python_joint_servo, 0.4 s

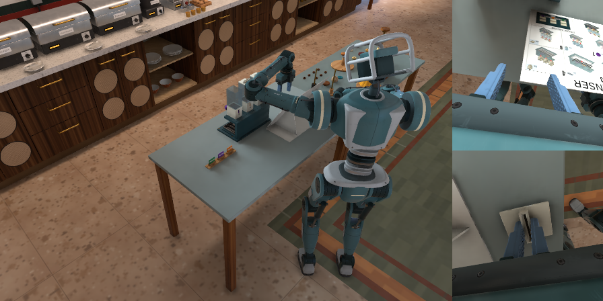R joints 74 3 -104 55 84 -69 -86, 523 -9 26, 1 0 -100, -62 -78 0, 12. L joints 104 70 -89 110 100 -101 86, 403 337 320, -1 0 -100, 71 -71 -1, 67. Torso joints 442. Base. Camera -1303 545 1362, 75 6 -66, 5 -100 -2
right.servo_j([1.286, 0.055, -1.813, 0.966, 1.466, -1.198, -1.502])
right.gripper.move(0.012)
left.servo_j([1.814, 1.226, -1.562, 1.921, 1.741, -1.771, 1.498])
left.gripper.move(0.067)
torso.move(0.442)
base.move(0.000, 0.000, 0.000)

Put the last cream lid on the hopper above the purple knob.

right.servo_j([1.423, 0.244, -1.806, 1.229, 1.513, -1.265, -1.359])
right.gripper.move(0.008)
left.servo_j([1.817, 1.225, -1.560, 1.921, 1.743, -1.775, 1.499])
torso.move(0.440)
